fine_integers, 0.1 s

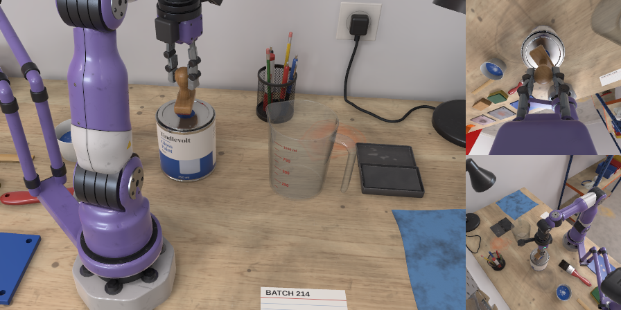R 232 161 196, 1 1 -100, 30 -95 -1, 29. Camera -215 -507 676, 50 60 -63, 77 -64 1
23168,16063,19611,-30994,-4706,-100,2930

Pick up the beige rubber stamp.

23169,16063,18511,-30993,-4716,-109,0
